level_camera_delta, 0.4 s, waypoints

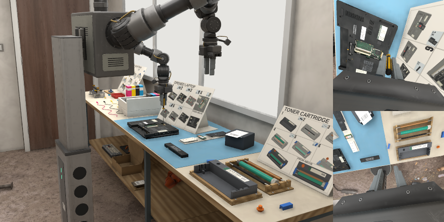R 194 216 1611, 0 100 0, 48 0 -88, 30. L -19 503 2242, 0 100 0, 84 0 55, 14. Base. Camera 1457, 0 24 97, 100 0 0

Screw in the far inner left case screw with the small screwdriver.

R501500500 L499504500500611500486 B500500499
